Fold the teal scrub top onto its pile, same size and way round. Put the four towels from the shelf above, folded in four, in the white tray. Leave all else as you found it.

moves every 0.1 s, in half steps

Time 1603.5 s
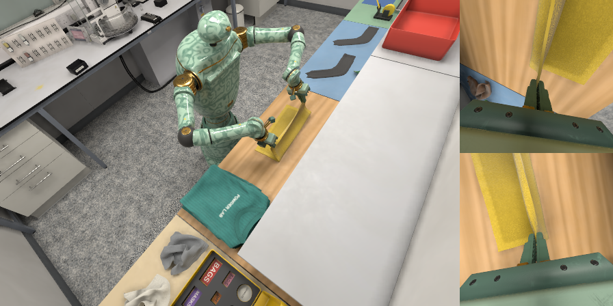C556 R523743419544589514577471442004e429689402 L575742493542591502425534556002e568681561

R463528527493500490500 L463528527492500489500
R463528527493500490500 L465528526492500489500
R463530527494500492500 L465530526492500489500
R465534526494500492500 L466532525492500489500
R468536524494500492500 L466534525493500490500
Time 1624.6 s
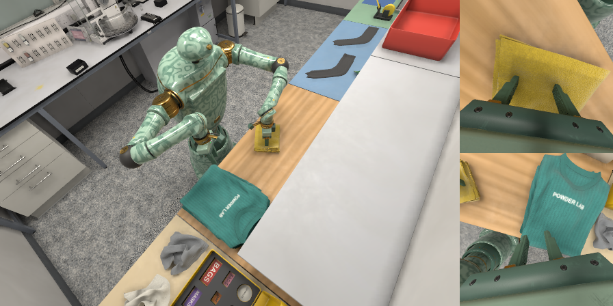C556 R456712384519597485487488402032e378677372 L518761443500600499508500600069e541694511

L490504510500472500500
L487504512500466500500
L487502512501464502500
L488502514501464502500
L488504514503464500500
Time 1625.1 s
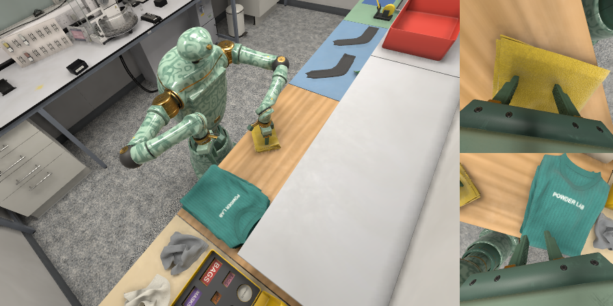C556 R456712384519597486487488402032e378677372 L516761446500600499480501598069e542692512

L486504515502466499500
L485502514500466500500
L486502515501464502500
L486504515501464502500
L486504515500464500500
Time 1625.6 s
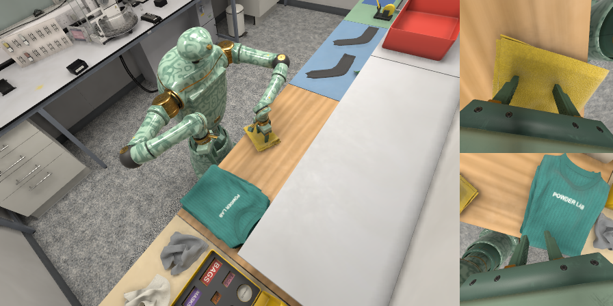C556 R456712384519597486487488402032e378677372 L513761449500600500451500587069e543689513

L486502515500464500500
L485502516501466502500
L485502516501466502500
L485504516500464500500
L486504515500466500500e500484500
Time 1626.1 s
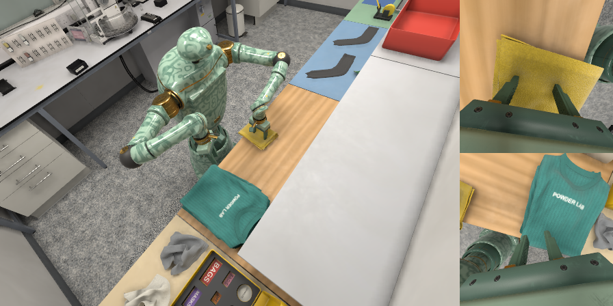C556 R456712384519597486487488402032e378677372 L509761453501600500426501567069e543686513

L491502512501478502500e500488500
hold
hold
hold
R509498518502508499500 L500470500496500495515
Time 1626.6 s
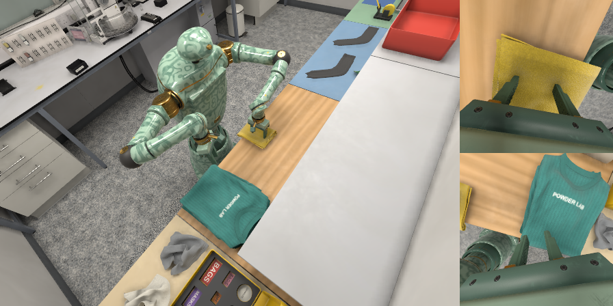C556 R456712384519597486487488402032e378677372 L508761454500600500420500560069e543685513

R517498537503518498500 L504440502493500490500
R523498550505522496500 L527432510487500482500
R525498554505524496500 L550444517482500476500
R525498554505524496500 L564450522478500471500
R524498549505524496500 L561454522480498473500
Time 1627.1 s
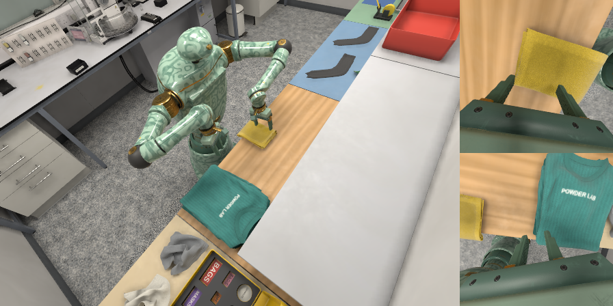C556 R462711395519597485468492405032e390676370 L517747457517598487422522559084e545673523

R514498532 L538470514487500482500
R504500512502504499500 L514488505497500492500
hold
L499500498
hold
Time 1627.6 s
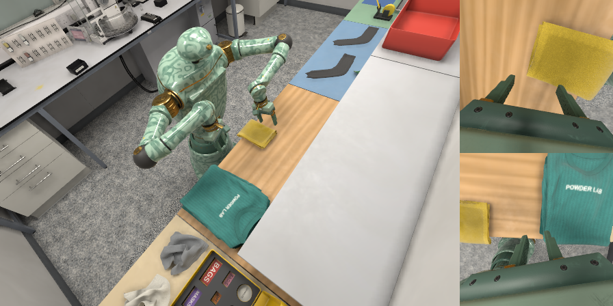C556 R463711399519597486462494408032e394675370 L522743458525595482424531557084e546671527

hold
hold
L500500500
hold
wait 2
L498500501 B498499500
